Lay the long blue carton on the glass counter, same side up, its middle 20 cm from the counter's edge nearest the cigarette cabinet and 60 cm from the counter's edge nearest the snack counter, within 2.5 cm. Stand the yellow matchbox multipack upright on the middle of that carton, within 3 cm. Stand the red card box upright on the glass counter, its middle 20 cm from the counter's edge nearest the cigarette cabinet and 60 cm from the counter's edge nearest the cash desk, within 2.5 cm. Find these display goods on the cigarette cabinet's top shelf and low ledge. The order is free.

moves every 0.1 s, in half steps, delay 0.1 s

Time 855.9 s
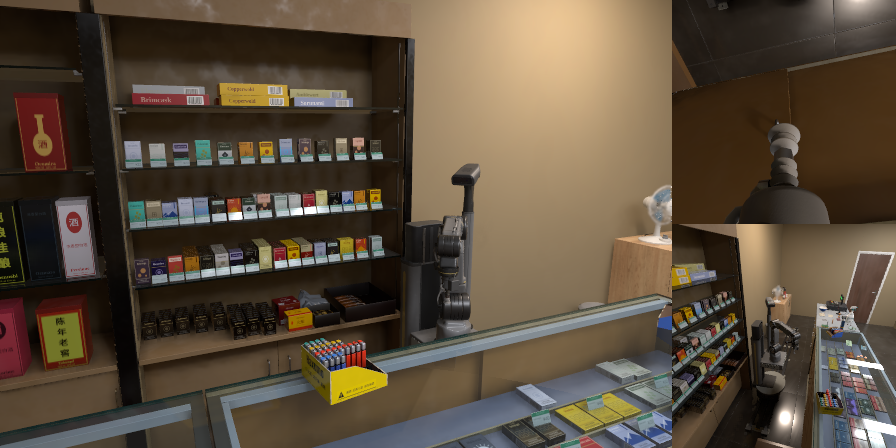C512 R594640597500600500592500539040e621593680

hold
E490498
E466493
E433486
E401479
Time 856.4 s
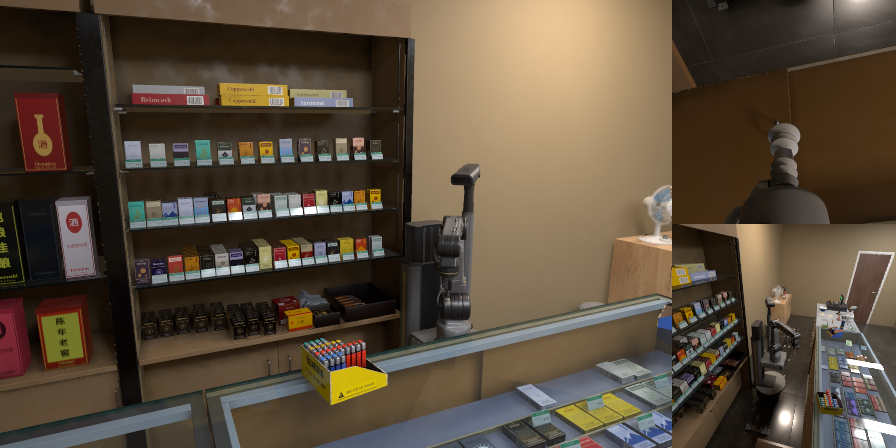C512 R594640597500600500592500539040e621593680

E378474
E370472
E378474
E402479
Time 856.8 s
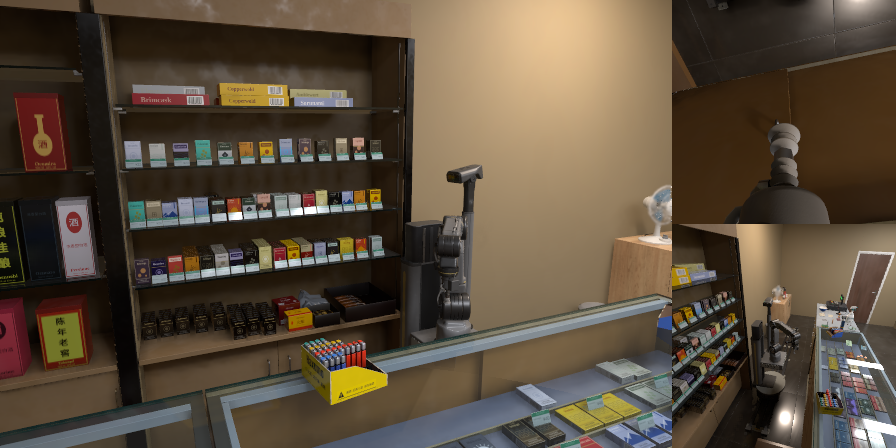C512 R594640597500600500592500539040e621593680

E437486
hold
hold
hold
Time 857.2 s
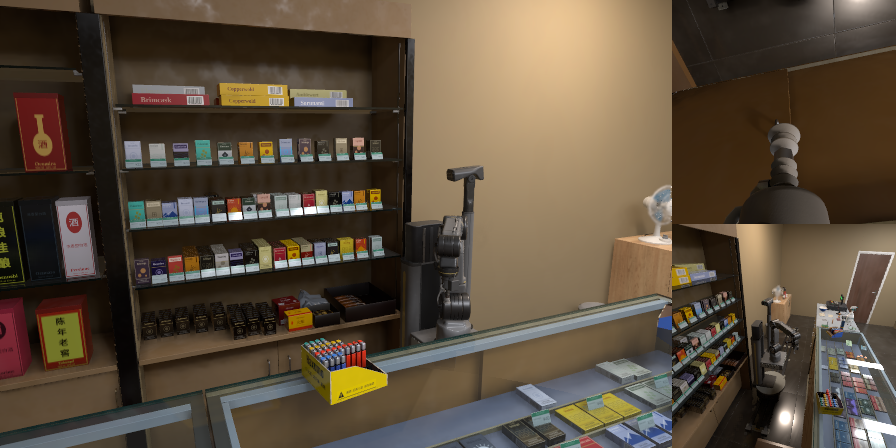C512 R594640597500600500592500539040e621593680

hold
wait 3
B500499497
B500498490
B500497482
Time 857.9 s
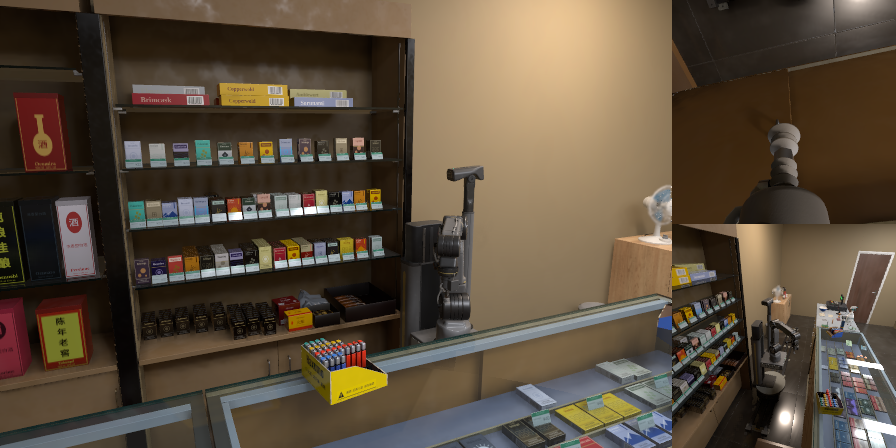C512 R593640597500600500592500539040e621593680

B500496474
B500494466
B500492458
B500491451
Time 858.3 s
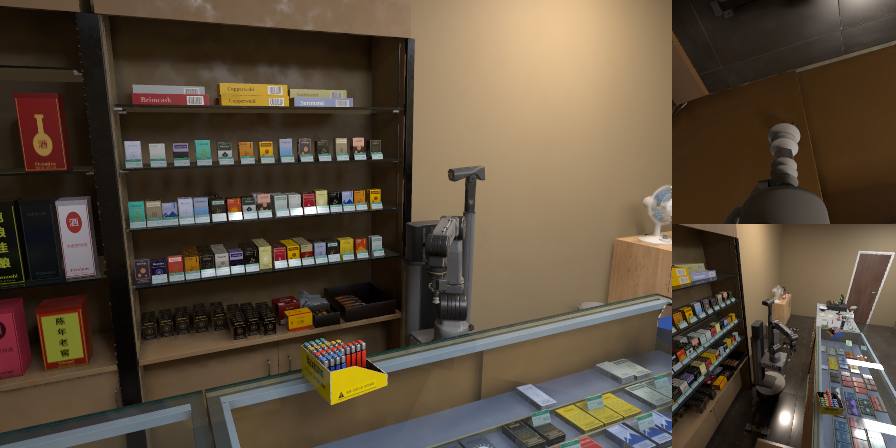C512 R583640599500600500595500531040e618593679

B501490445
B502489439
B502487434
B503486430
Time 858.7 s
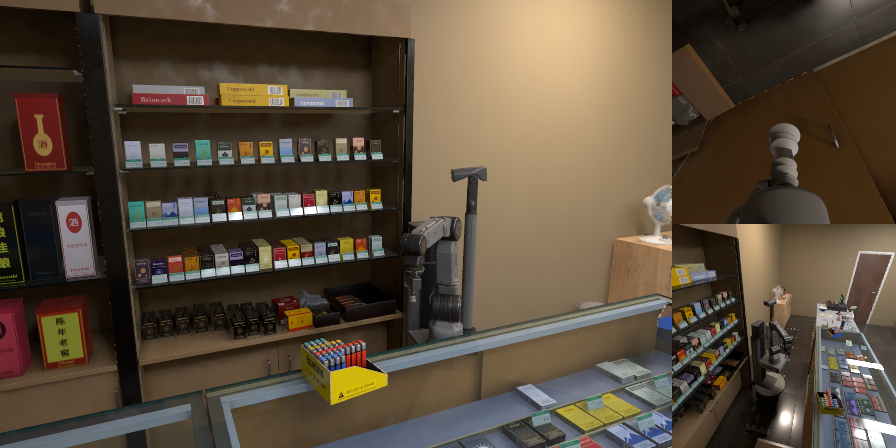C512 R562640604500600500599500513040e612593677

B504485426
B505485422
B506485420
B507485419
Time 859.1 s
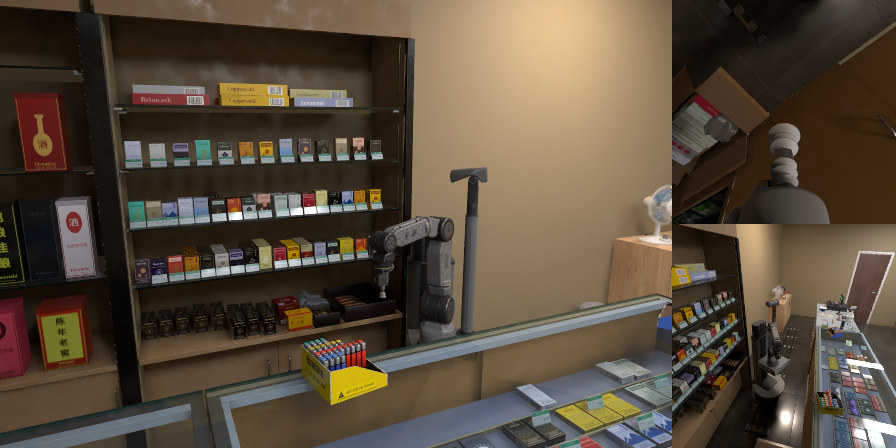C512 R538640615500600500600500490040e603593675

B508485418
B509485419
B510486420
B511488422
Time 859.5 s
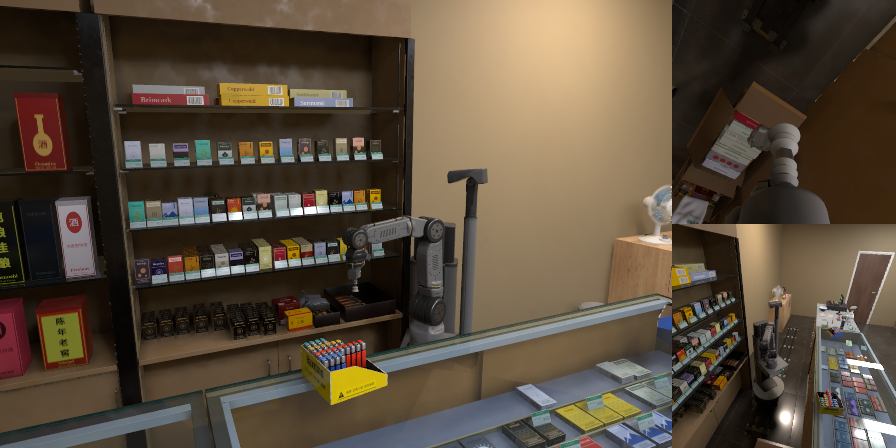C512 R515640632500600500594500466040e593593673

B511489425
B510490428
B510491432
B510493437
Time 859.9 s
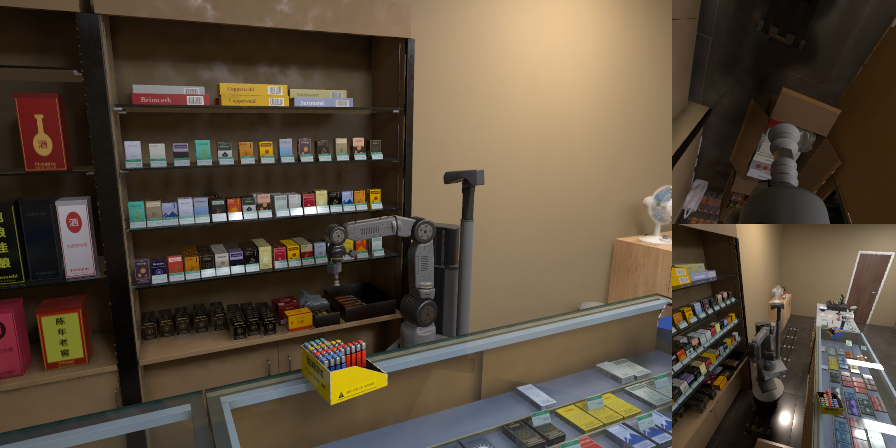C512 R499640649500600500584500445040e584593672

B509494443
B508495449
B507496456
B506497463
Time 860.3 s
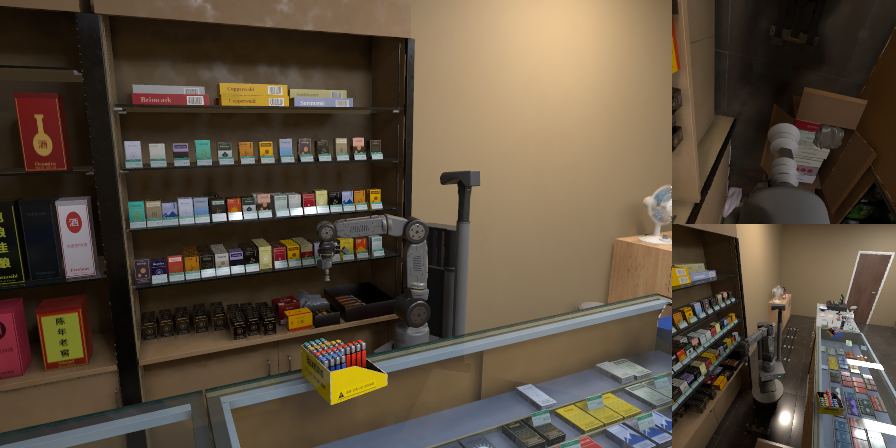C512 R490640663500600500573500432040e578593672

B505498471
B503498479
B502499487
hold
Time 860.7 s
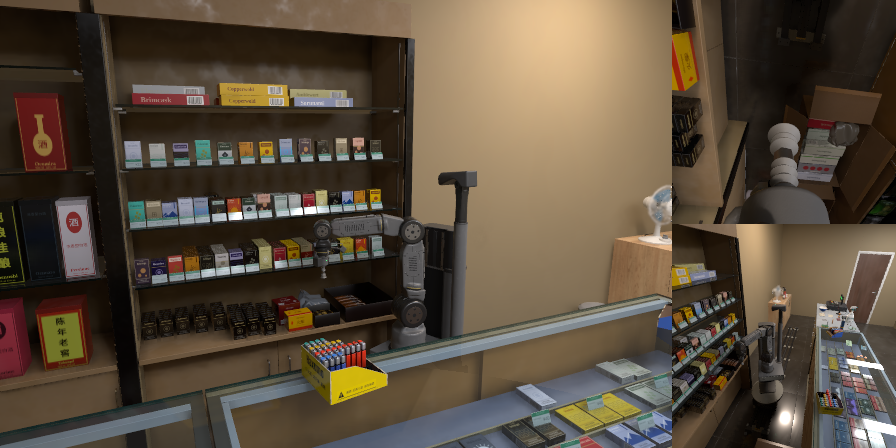C512 R487640671500600500567500426040e575593672

hold
hold
hold
hold
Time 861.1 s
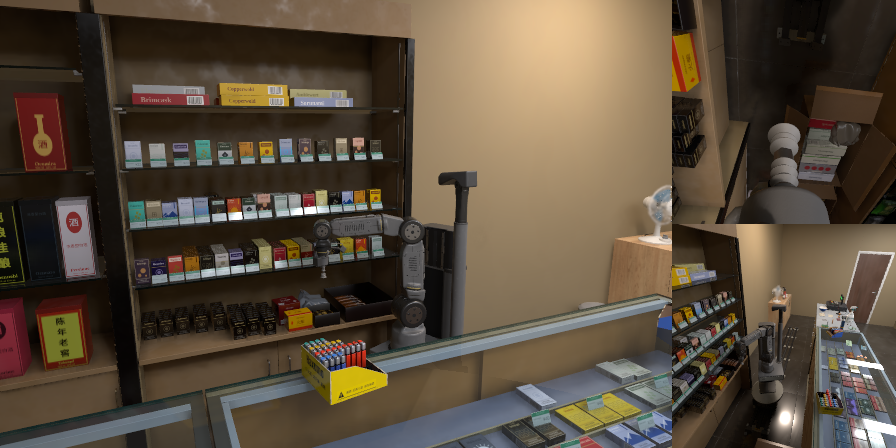C512 R487640671500600500567500426040e574593672

hold
R500496500
R500488500e500488500
R500480500e500478500
R500474500e500470500
R500468500e500466500
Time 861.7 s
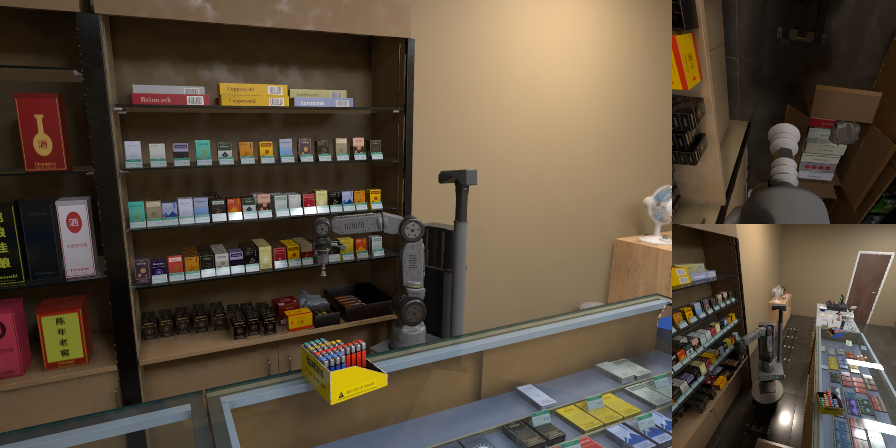C512 R487638671500600500567500426040e574591672

R500460500e500462500
R500454500e500460500
R500450500e500460500
R500456500e500460500
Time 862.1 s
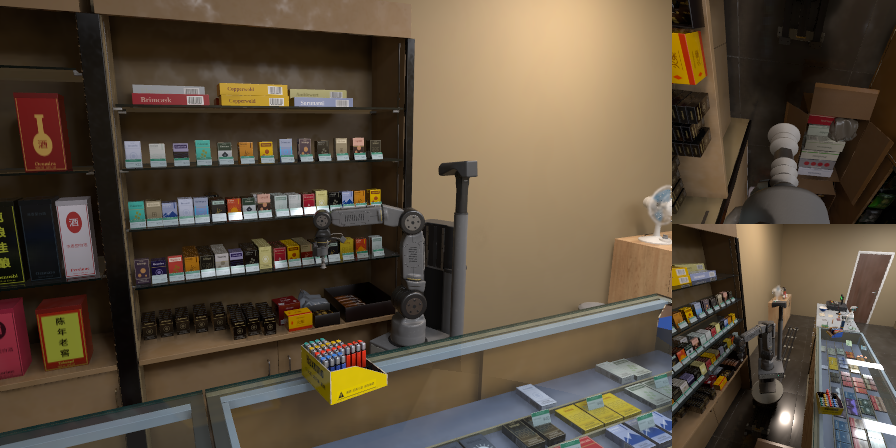C512 R487629671500600500567500426040e574583672

R500458500e500460500
R500460500e500460500
R500462500e500460500
R500462500e500460500
